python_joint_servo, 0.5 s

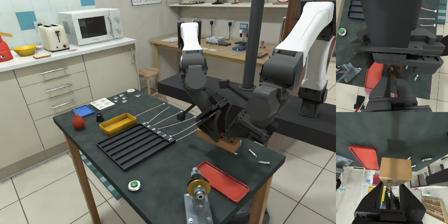R joints 41 51 60 34 56 -35, 444 139 891, -1 74 -67, -100 2 4, 39. L joints 3 23 97 53 66 102, 451 173 920, 8 -40 -91, -99 -14 -2, 11. Camera 978 446 1311, -62 -62 -47, -68 73 -5
right.servo_j([0.723, 0.885, 1.039, 0.601, 0.972, -0.619])
right.gripper.move(0.039)
left.servo_j([0.049, 0.401, 1.700, 0.933, 1.159, 1.781])
left.gripper.move(0.011)

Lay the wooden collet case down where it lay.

right.servo_j([0.722, 0.885, 1.039, 0.609, 0.976, -0.620])
right.gripper.move(0.035)
left.servo_j([0.049, 0.446, 1.671, 0.961, 1.150, 1.781])
left.gripper.move(0.007)
